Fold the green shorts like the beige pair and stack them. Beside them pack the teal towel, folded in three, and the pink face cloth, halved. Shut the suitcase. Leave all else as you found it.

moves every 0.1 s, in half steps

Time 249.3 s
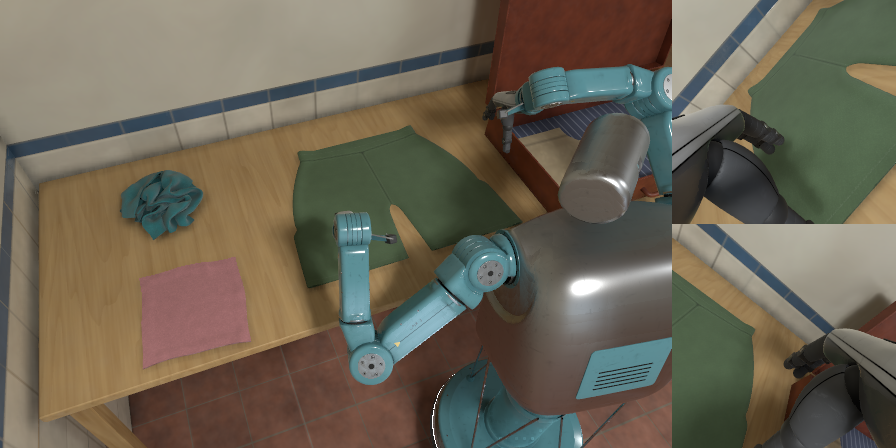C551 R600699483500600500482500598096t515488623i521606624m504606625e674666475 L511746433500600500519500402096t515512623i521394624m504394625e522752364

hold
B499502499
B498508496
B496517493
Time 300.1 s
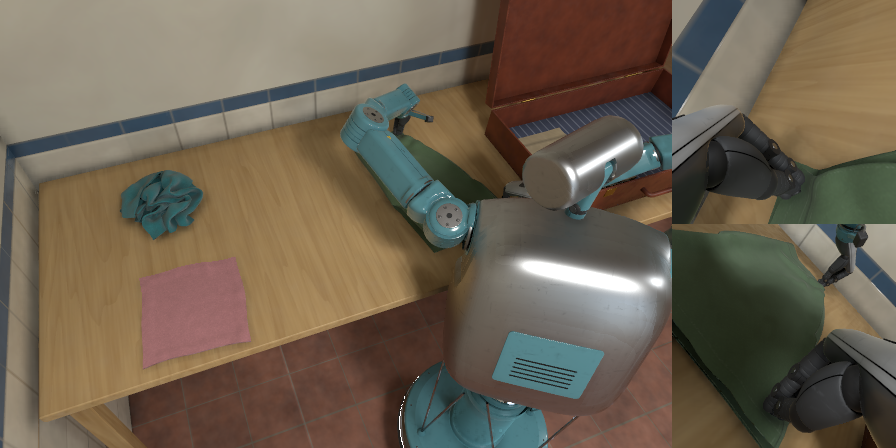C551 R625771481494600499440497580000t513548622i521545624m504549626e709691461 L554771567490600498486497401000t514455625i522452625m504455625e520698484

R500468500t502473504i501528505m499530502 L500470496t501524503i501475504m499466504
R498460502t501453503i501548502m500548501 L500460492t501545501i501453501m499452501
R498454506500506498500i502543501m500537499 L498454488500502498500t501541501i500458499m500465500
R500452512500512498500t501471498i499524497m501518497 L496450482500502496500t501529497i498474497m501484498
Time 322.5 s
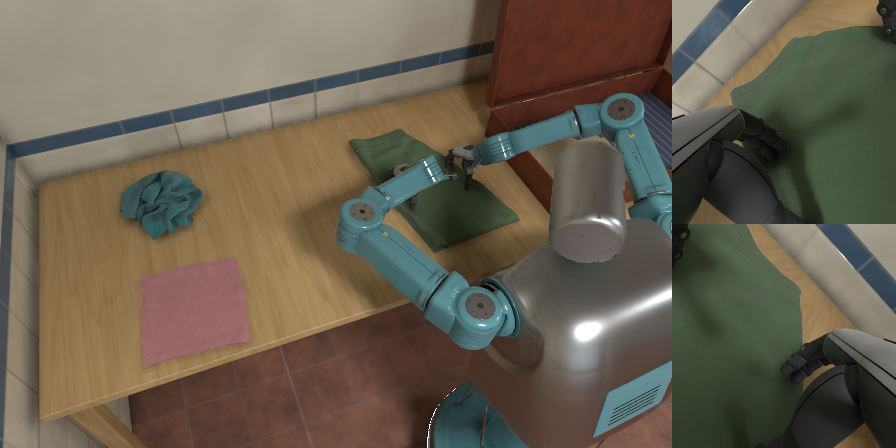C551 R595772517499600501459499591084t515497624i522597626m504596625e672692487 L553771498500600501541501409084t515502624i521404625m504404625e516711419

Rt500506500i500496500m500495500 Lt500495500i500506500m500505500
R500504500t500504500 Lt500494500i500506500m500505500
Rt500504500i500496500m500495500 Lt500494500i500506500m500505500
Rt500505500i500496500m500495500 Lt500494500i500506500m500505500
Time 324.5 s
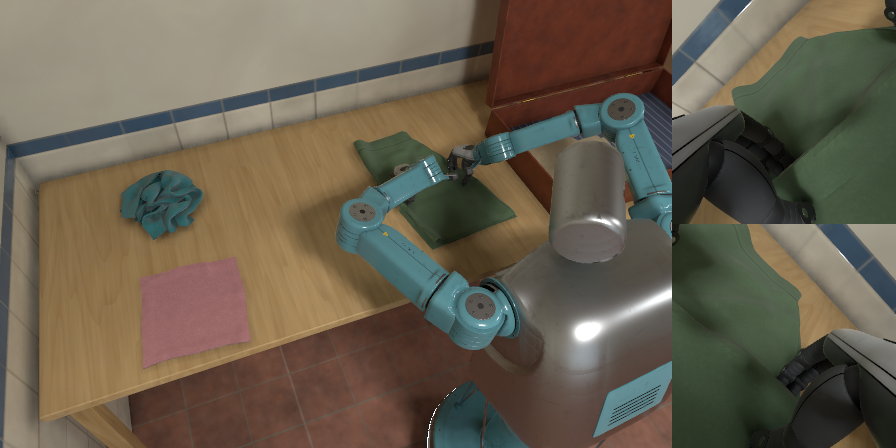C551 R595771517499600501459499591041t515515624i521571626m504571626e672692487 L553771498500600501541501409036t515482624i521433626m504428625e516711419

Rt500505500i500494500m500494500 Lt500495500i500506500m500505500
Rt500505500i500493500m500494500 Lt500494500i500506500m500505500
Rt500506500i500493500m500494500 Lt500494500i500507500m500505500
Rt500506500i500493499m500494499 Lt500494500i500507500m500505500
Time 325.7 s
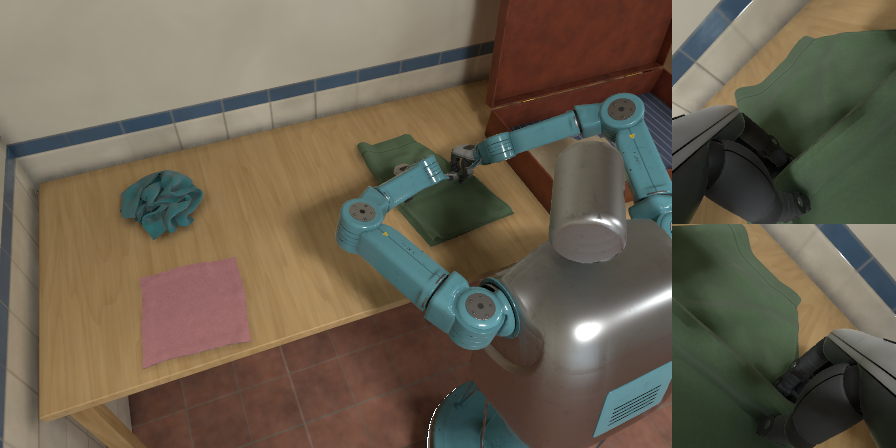C551 R595771517499600501459499591011t515527625i522553626m504554626e672692487 L553771498500600501541501409012t515473625i522448626m504445626e516711419

Ri500494499m500494499 Lm500506500
Rt500511498i499495498m500497498 Li499501500m500507499
Rt502524493i498488495m500493496 Lt501495500m500502499
Rt504536487i497481491m501489494 Lt502483496i499510497m500506497
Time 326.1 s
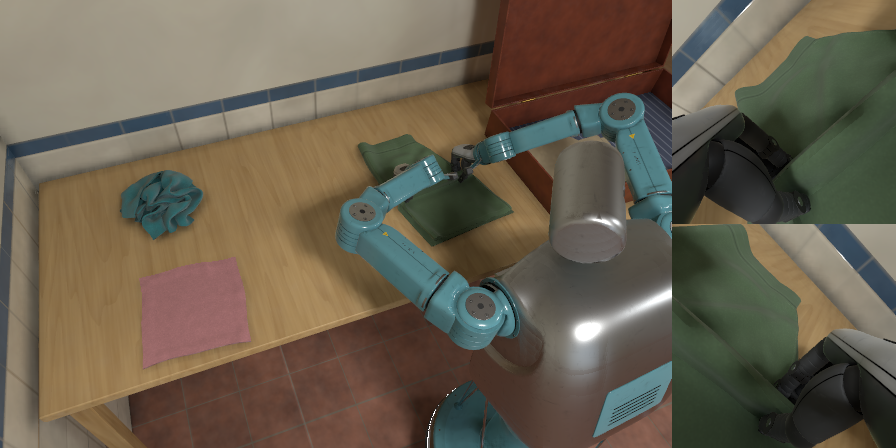C551 R595771517499600501459498591006t515530625i521551626m504553626e672692487 L553771498500600501541501409010t515473625i521447626m504448626e516711419

Rt504537484i497478488m501488493 Lt503470490i498518492m501510494
Lt504463485i497524488m501514493
Rm499487493
hold
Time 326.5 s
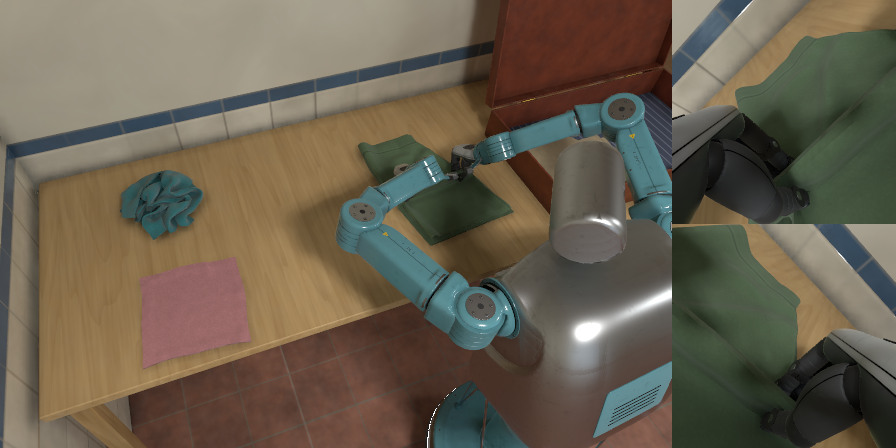C551 R595771517499600501459498591005t515532624i522550625m505553626e672692487 L553771498500600501541501409004t516469625i522451625m506449626e516711419

R500508500t505535484i497477488 Lt503465484
Rm503487493 Lt503464484i496522489m498513493
Rt505536484i497476488
Rm504487494 Li496523488m498514493
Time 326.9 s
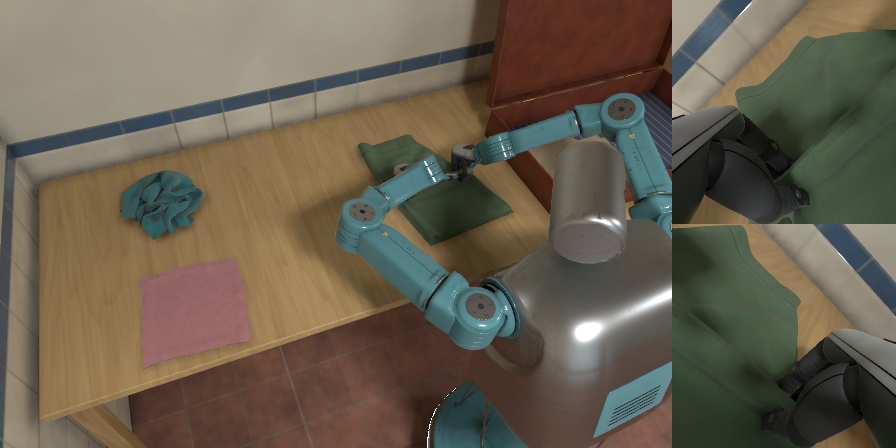C551 R595771517499600501459498591004t514532624i521550626m501552625e672692487 L553771498500600501541501409004t516469625i522451625m507449626e516711419

R502508500 Lt504463484i496523488m498515493
Rm503486493
Lm500515492
hold
Lt504462484
Lt504462483
hold
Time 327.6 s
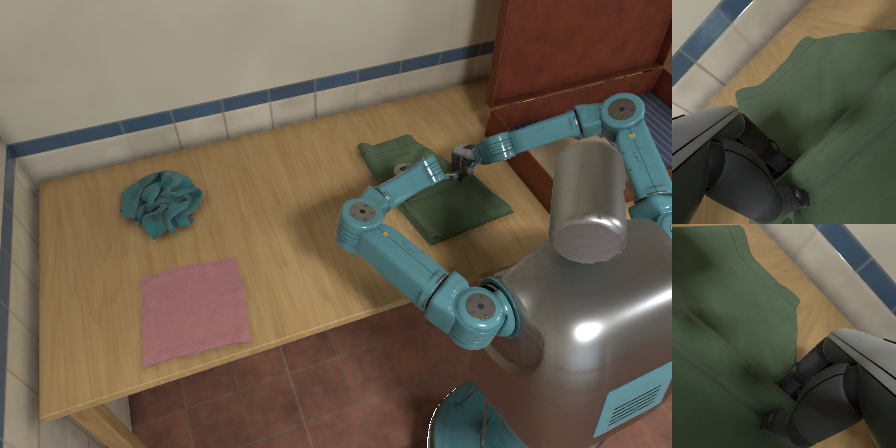C551 R595771518499600501459498591004t515532625i521550626m505552626e672692487 L553771498500600501541501409003t515469625i522452625m504450626e516711419

Li496523487
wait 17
R500500500 L500500500
R500492500 L500490500
R502478500 L500478500
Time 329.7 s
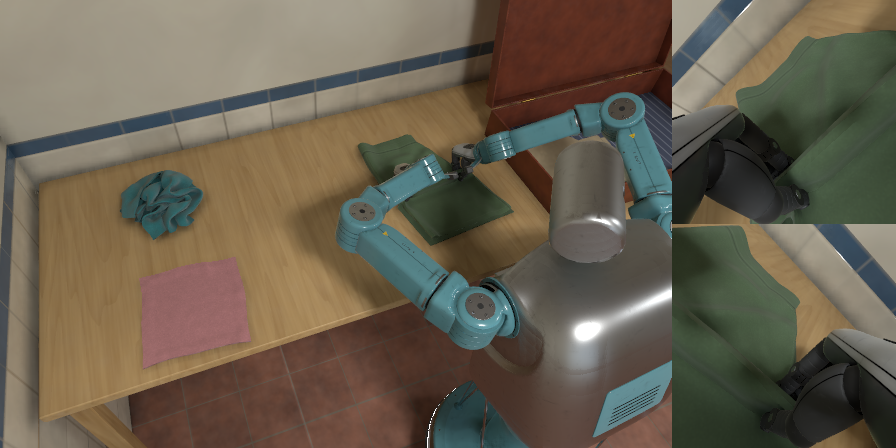C551 R595770518499600501459499591004t515532624i521550626m505552626e672692486 L553770498500600501541501409003t516469625i522452625m504450626e516710419

R502464500 L500464500
R500454500e506468490 L500454500
R500450500 L498450500
R500446500 L498448500500502500500e500466494
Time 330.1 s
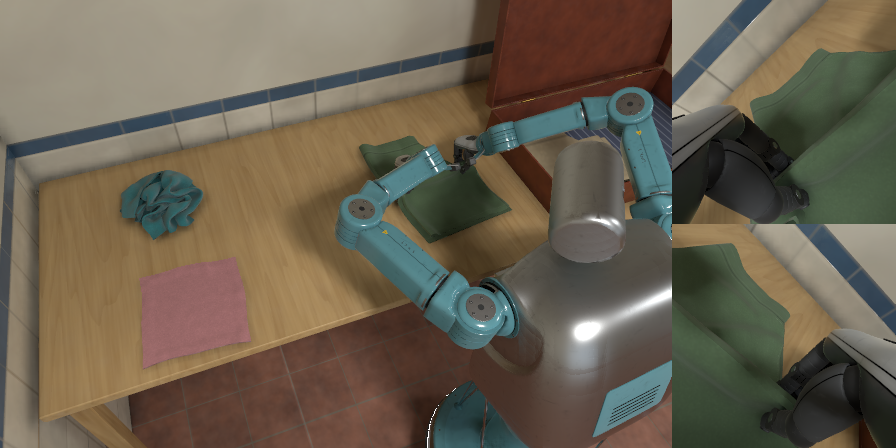C551 R595761517499600501459499591004t515532624i521550626m505552626e674686485 L553761498500600501541501409003t516469625i522452625m504450626e515706418

R502444500500502500500 L500446500e502468496
R500444498 L502444500e502472496
R500448498 L500448500e502476496
R500446498 L500446500500502500500e502476496
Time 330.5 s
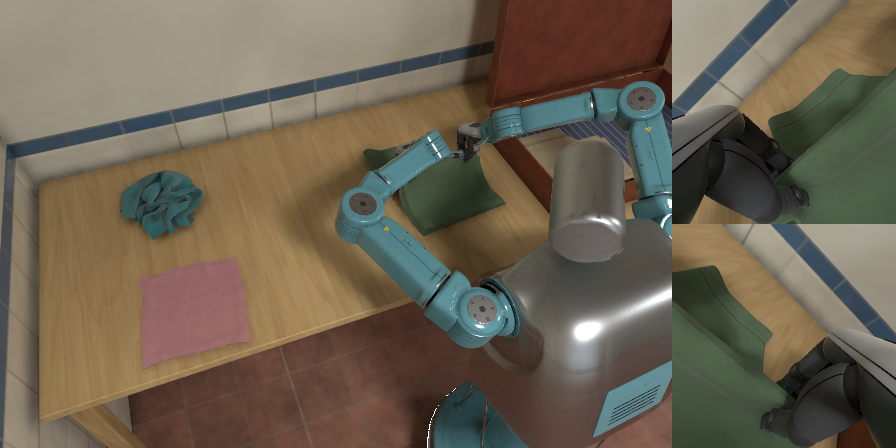C551 R595750517499600501460499592004t515532624i521550626m505552626e675680482 L553750498500600501540501408003t516469625i522452625m504450626e516700418

R502446496500502500500 L500446498e502472494
R502448496 L500446498
R502446496 L500446500
R502446496 L502446500500502500500
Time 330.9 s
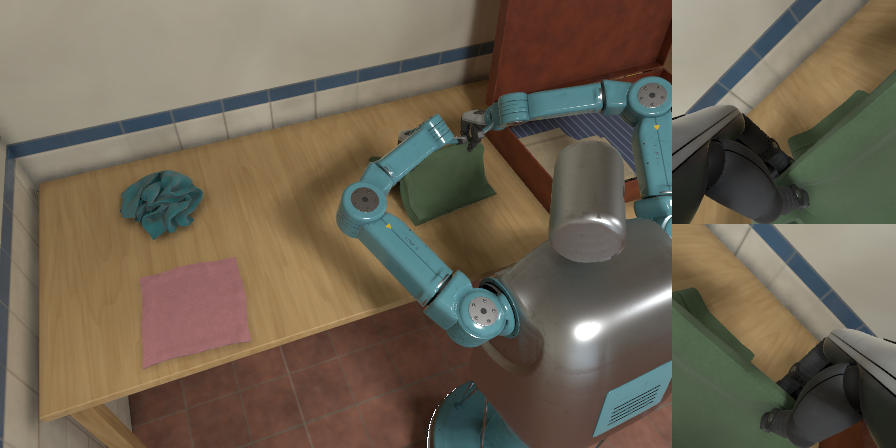C551 R596740516499600501461499592004t515532624i521550626m505552626e677676480 L553739498500600501539501408003t516469625i522452625m504450626e516694417

R502444496500502498500 L500446498
R502444496 L500446498
R502446496 L500446498
R502448496500502500500 L500446498500502500500
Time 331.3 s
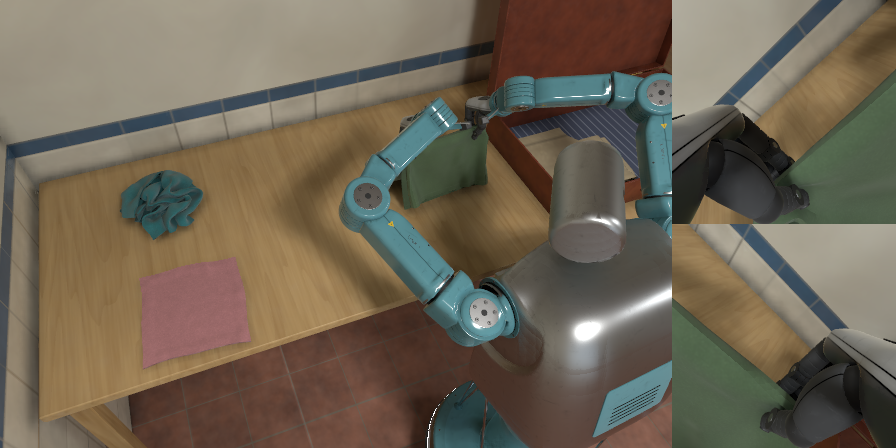C551 R596726515500600501461499592004t515532624i521550626m505552626e678671477 L553726497500600501539501408003t516469625i522452625m504450626e518690416

R502446496 L500446498
R500446496e498490494 L500446498500502500500e512470496
R502446494500502500500e498478484 L502446498
R502448494 L502446498500502502500
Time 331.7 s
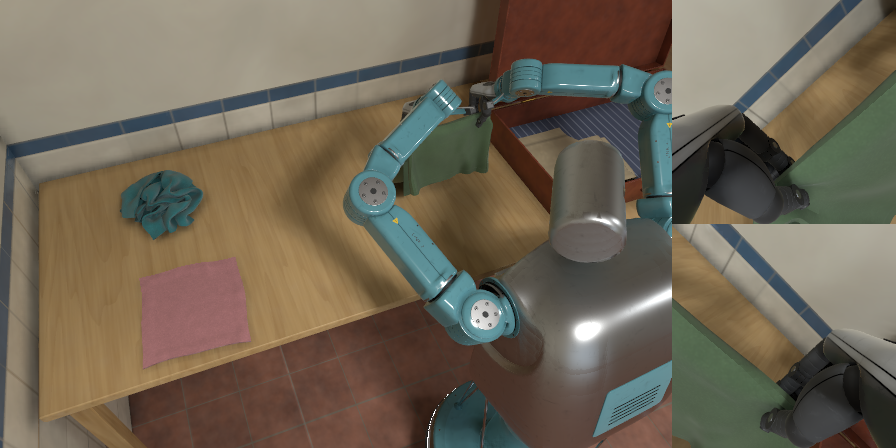C551 R596715514500600501463499593004t515532624i521550626m505552626e678668475 L553715497500600501537501407003t516469625i522452625m504450626e520684415

R502446494 L500446496
R502446494500502500500 L500444496500502500500
R502444494 L502444496
R502444494500502500500 L500446496500502500500
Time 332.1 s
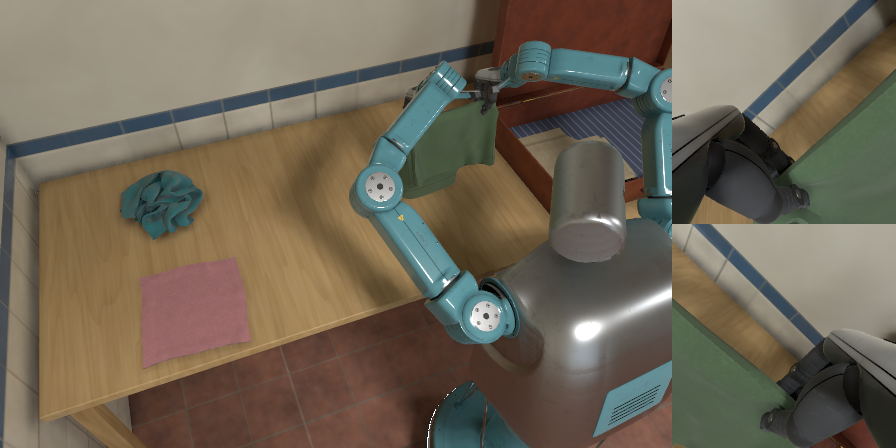C551 R597703513500600501464499593004t515532624i521550626m505552626e677664472 L553703496500600501536501407003t516469625i522452625m504450626e523679415

R502448494 L500448496
R502454496500502500500 L502454498500502500500
R502460496 L502458498
R502470496 L500470498502502500500
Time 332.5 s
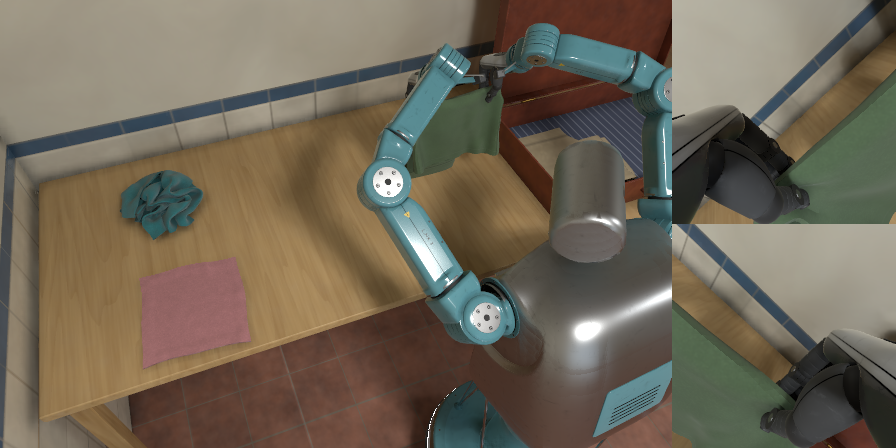C551 R597694512499600501465499594004t515532624i521550626m505552626e675661469 L553694496500600501535501406003t516469625i522452625m504450626e526675415

R502478496 L500478498
R500488498 L500488498500500500500
R500496500
hold
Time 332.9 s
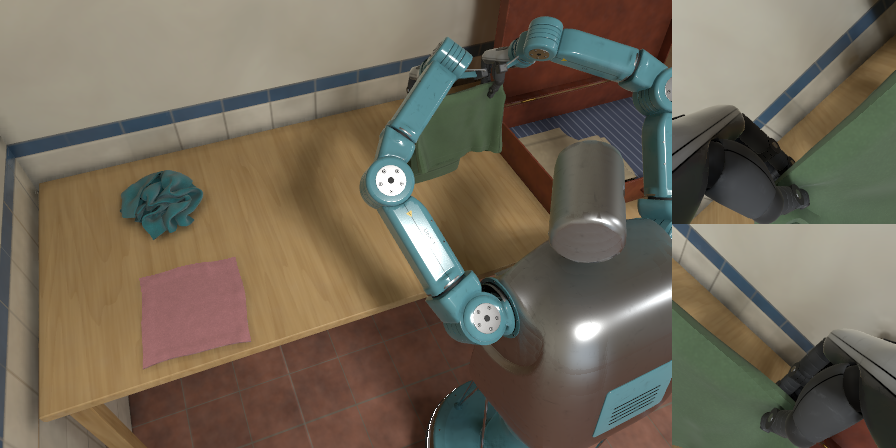C551 R597690512500600501465499594004t515532624i521550626m505552626e675660469 L554690495500600501534501406003t516469625i522452625m504450626e527674415

hold
hold
hold
hold
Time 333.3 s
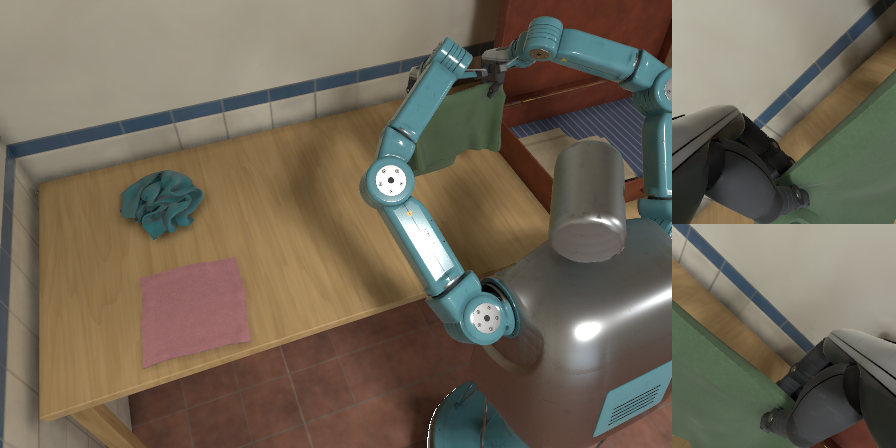C551 R597690512500600501465499594004t515532624i521550626m505552626e675660469 L554690495500600501534501406003t516469625i522452625m504450626e527674415

hold
hold
hold
hold
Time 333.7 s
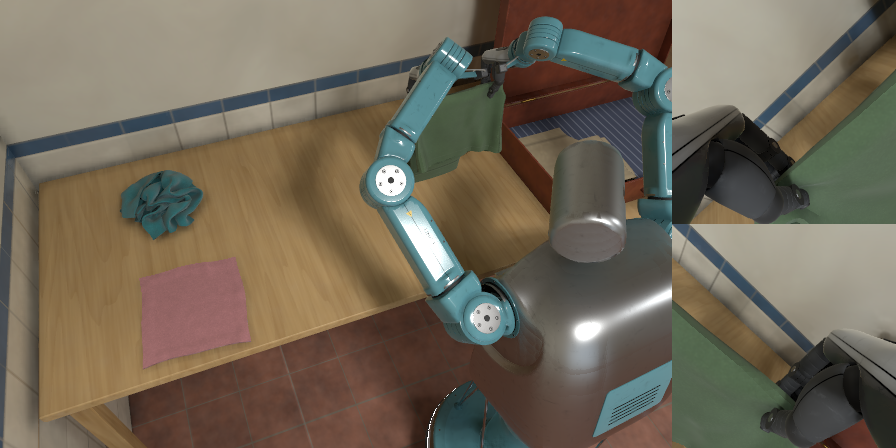C551 R597690512500600501465499594004t515532624i521550626m505552626e675660469 L554690495500600501534501406003t516469625i522452625m504450626e527674415

hold
hold
hold
hold
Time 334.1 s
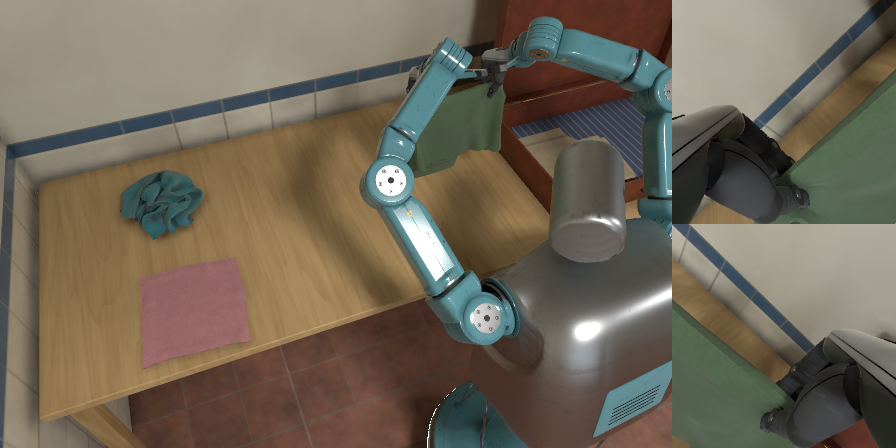C551 R597690512500600501465499594004t515532624i521550626m505552626e675660469 L554690495500600501534501406003t516469625i522452625m504450626e527674415

hold
hold
hold
hold
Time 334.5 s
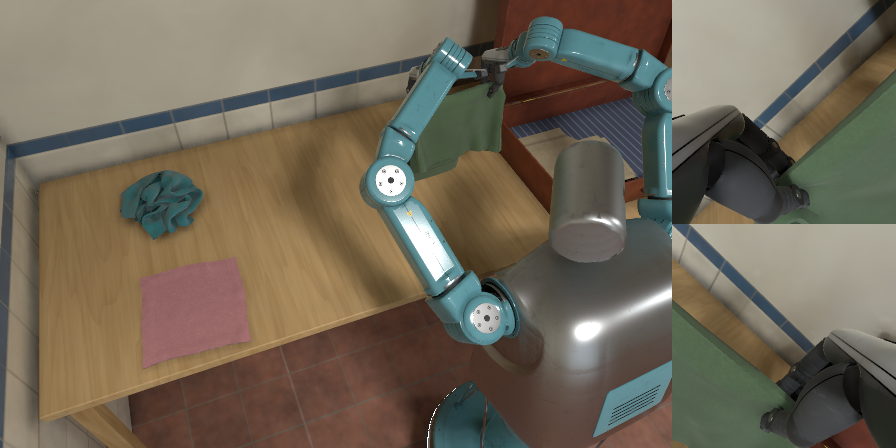C551 R597690512500600501465499594004t515532624i521550626m505552626e675660469 L554690495500600501534501406003t516469625i522451625m504450626e527674415

hold
hold
hold
hold
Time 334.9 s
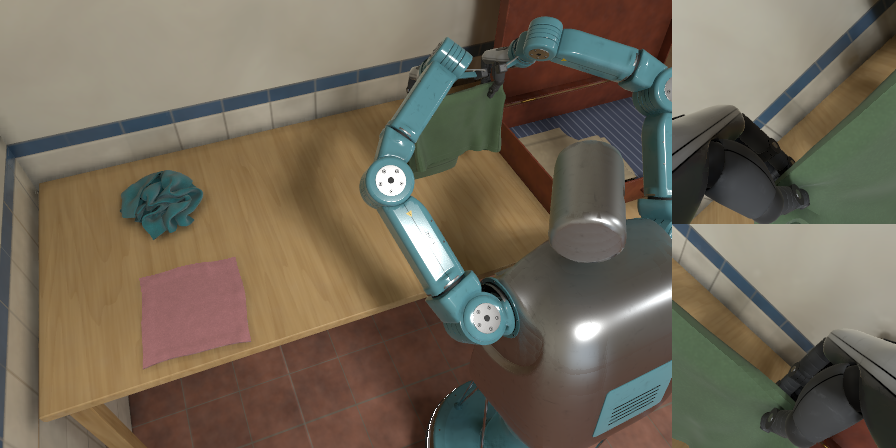C551 R597690512500600501465499594004t515532624i521550626m505552626e675660469 L554690495500600501534501406003t516469625i522452625m504450626e527674415

hold
hold
hold
hold
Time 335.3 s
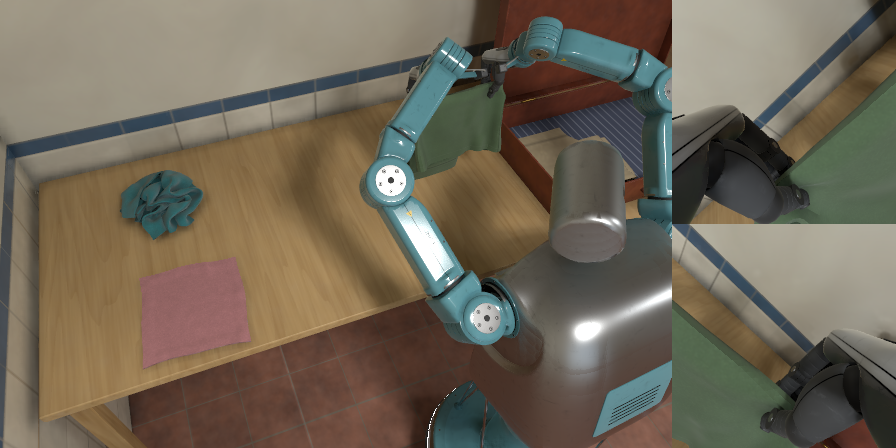C551 R597690512500600501465499594004t515532624i521550626m505552626e675660469 L554690495500600501534501406003t516469625i522452625m504450626e527674415

hold
hold
hold
hold
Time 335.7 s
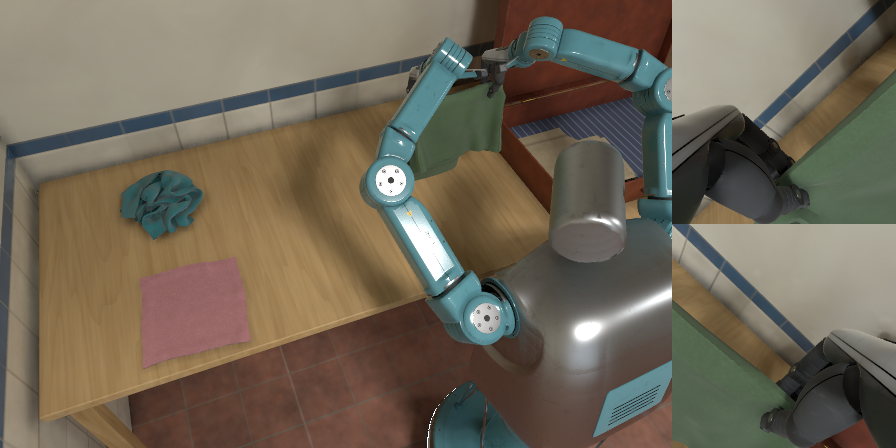C551 R597690512500600501465499594004t515532624i521550626m505552626e675660469 L554690495500600501534501406003t516469625i522452625m504450626e527674415

hold
hold
hold
hold
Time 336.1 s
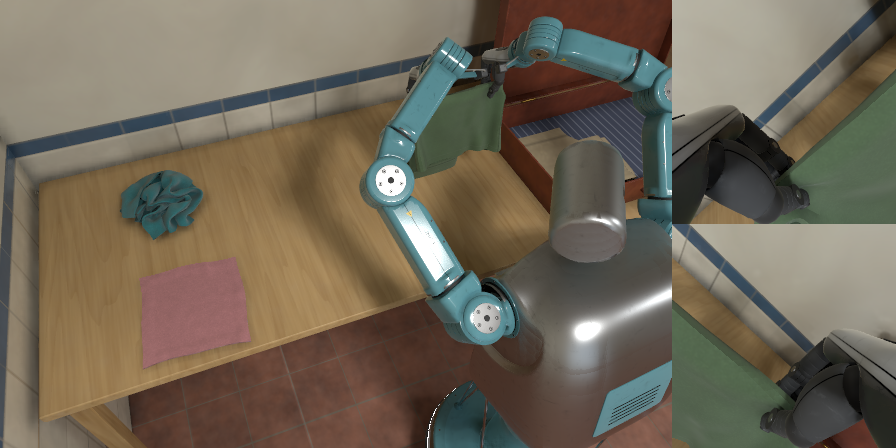C551 R597690512500600501465499594004t515532624i521550626m505552626e675660469 L554690495500600501534501406003t516469625i522452625m504450626e527674415

hold
hold
hold
hold
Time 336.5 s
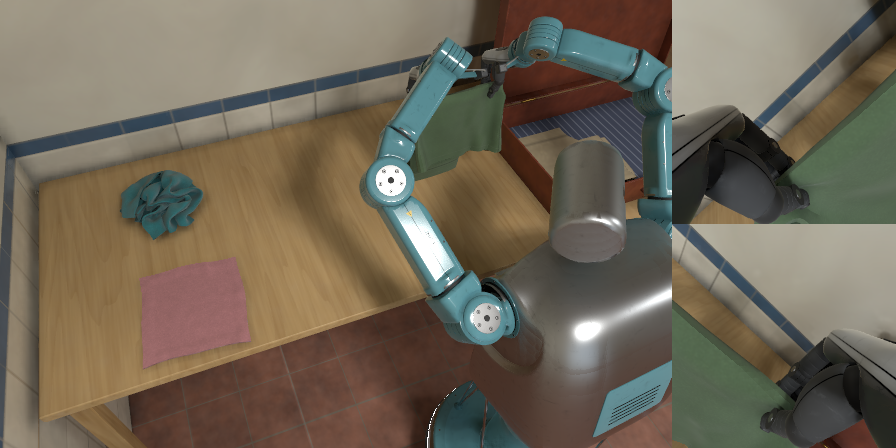C551 R597690512500600501465499594004t515532624i521550626m505552626e675660469 L554690495500600501534501406003t516469625i522452625m504450626e527674415

hold
hold
hold
hold
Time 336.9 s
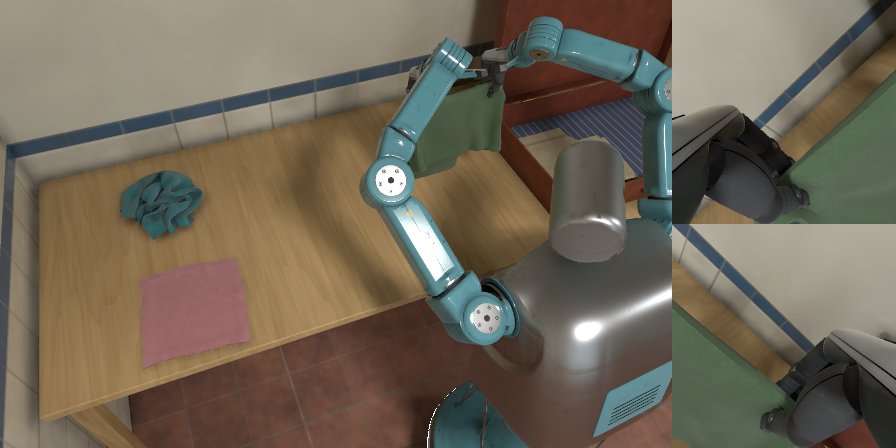C551 R597690512500600501465499594004t515532624i521550626m505552626e675660469 L554690495500600501534501406003t516469625i522452625m504450626e527674415

hold
hold
hold
hold
